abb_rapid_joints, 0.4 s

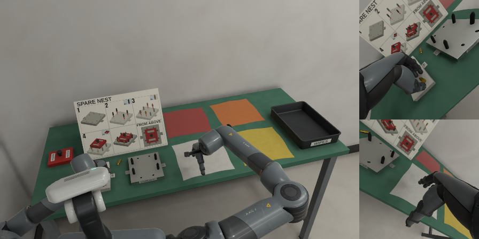R joints 64 92 -58 104 -94 55 -157, 571 -266 921, 0 0 -100, 99 17 0, 96, tips 17 -13 122, 29 106 123, 6 107 125, -18 107 121. L joints 36 54 -36 128 37 -91 61, 550 157 870, 0 0 -100, -100 -1 0, 25, tips 17 -26 124, 25 -68 125, 6 -68 125, -13 -40 67. Torso joints 520. Base. Camera -315 -205 1778, 82 1 -58, -3 -100 -6
T_ROB_R: MoveAbsJ [63.5,91.8,-57.7,104.4,-93.6,55.4,-156.8], vmax, fine, tool0;
T_ROB_R: g_MoveTo 96.0;
T_ROB_R: Set_thumb [16.8,-12.7,121.9];
T_ROB_R: Set_index [29.1,106.0,123.5];
T_ROB_R: Set_middle [5.6,107.0,124.6];
T_ROB_R: Set_ring [-18.0,106.8,121.1];
T_ROB_L: MoveAbsJ [35.5,54.4,-35.9,128.1,36.9,-90.6,60.6], vmax, fine, tool0;
T_ROB_L: g_MoveTo 25.0;
T_ROB_L: Set_thumb [16.7,-26.2,123.7];
T_ROB_L: Set_index [25.4,-67.7,124.7];
T_ROB_L: Set_middle [5.6,-67.6,124.5];
T_ROB_L: Set_ring [-13.1,-40.0,66.6];
Set_torso [519.8];
Set_base [0.0,0.0,0.0];

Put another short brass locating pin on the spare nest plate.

T_ROB_L: MoveAbsJ [34.3,54.2,-36.9,127.7,35.2,-89.1,60.7], vmax, fine, tool0;
T_ROB_L: Set_thumb [16.4,-25.7,123.7];
T_ROB_L: Set_index [25.7,-67.5,124.1];
T_ROB_L: Set_middle [5.6,-67.7,124.5];
T_ROB_L: Set_ring [-13.2,-39.9,66.6];
